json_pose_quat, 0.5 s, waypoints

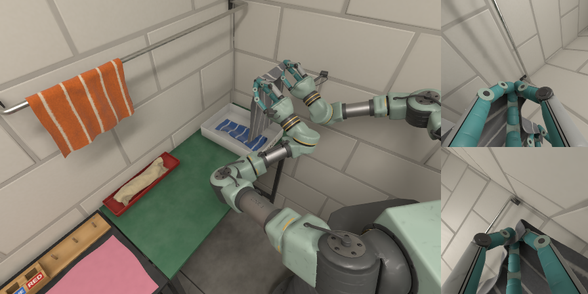R 750 76 1187, 80 41 44, 39 20 -90, 0, tips 0 -9 147, 3 4 146, -6 3 148. L 618 216 1200, 78 45 44, -38 -23 90, 0, tips 0 7 148, 5 -5 147, -4 -7 148. Base. Camera -59 439 1625, 69 -9 -72, -15 -99 -3
{"right": {"position": [0.750, 0.076, 1.187], "rotation": [0.724, -0.451, 0.277, -0.443], "gripper": 0.000, "thumb": [0.000, -0.009, 0.147], "index": [0.003, 0.004, 0.146], "middle": [-0.006, 0.003, 0.148]}, "left": {"position": [0.618, 0.216, 1.200], "rotation": [0.421, 0.266, 0.458, 0.736], "gripper": 0.000, "thumb": [0.000, 0.007, 0.148], "index": [0.005, -0.005, 0.147], "middle": [-0.004, -0.007, 0.148]}, "base": [0.000, 0.000, 0.000]}

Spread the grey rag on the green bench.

{"right": {"gripper": 0.050, "thumb": [0.000, 0.025, 0.122], "index": [-0.031, -0.018, 0.108], "middle": [0.034, -0.019, 0.107]}, "left": {"rotation": [0.421, 0.267, 0.458, 0.736], "gripper": 0.053, "thumb": [0.000, -0.027, 0.121], "index": [-0.032, 0.018, 0.108], "middle": [0.034, 0.020, 0.106]}, "base": [0.000, 0.000, 0.075]}
